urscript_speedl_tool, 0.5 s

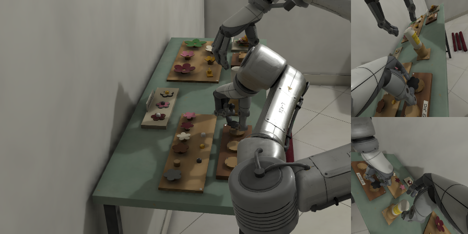R 143 491 1118, 0 100 0, -97 0 -26, 50, tips 13 18 134, 25 84 136, 6 84 135, -11 85 131. L 119 603 977, -3 100 -1, 50 0 -87, 13, tips 16 -30 122, 18 -71 124, 7 -48 71, -11 -45 63. Camera 645, -2 51 86, 100 5 0

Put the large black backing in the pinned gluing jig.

speedl(in_tool([0.000, 0.000, 0.000, 0.00, 0.00, 0.00]), a=5) # right
rq_move(132) # right
set_thumb([0.000, 0.000, 0.000]) # right
set_index([0.000, 0.000, 0.000]) # right
set_middle([0.000, 0.000, 0.000]) # right
set_ring([0.000, 0.000, 0.000]) # right
speedl(in_tool([0.006, -0.003, 0.007, -0.01, -0.01, 0.05]), a=5) # left
rq_move(255) # left
set_thumb([0.000, 0.000, 0.000]) # left
set_index([0.000, -0.002, 0.000]) # left
set_middle([0.000, 0.002, 0.004]) # left
set_ring([0.000, 0.002, 0.002]) # left
